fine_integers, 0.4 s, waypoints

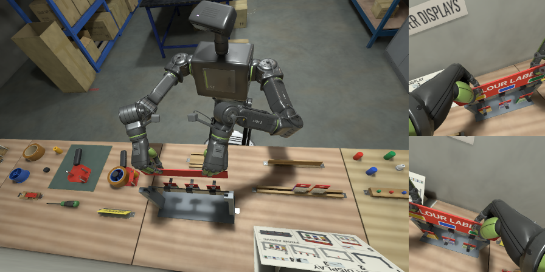R 636 -91 364, 2 38 -92, 99 9 6, 0, tips 15 42 123, 16 53 126, 7 45 63, -10 42 56, -22 41 51. L 605 71 366, 15 -35 -92, -97 -25 -7, 0, tips 16 -41 123, 16 -53 125, 6 -45 63, -10 -43 56, -22 -41 51. Base. Camera 854 229 1011, -50 -26 -83, -28 95 -13
63573,-9126,36383,-19138,-21284,-4469,0,1525,4164,12320,1640,5318,12591,673,4477,6254,-1044,4218,5610,-2193,4141,5131,60481,7066,36569,22920,-17996,5094,0,1578,-4132,12319,1649,-5296,12535,619,-4517,6261,-1023,-4340,5569,-2182,-4138,5080,0,0,0

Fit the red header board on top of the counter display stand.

68761,-8349,36602,-19275,-21277,-4501,0,2218,8062,9824,2747,746,9303,670,4477,6242,-1065,4242,5580,-2123,4059,5193,65591,8034,36891,22974,-18002,5176,0,2155,-8097,9782,2618,-1114,9563,618,-4513,6240,-1037,-4371,5542,-2140,-4137,5083,-12,2,0
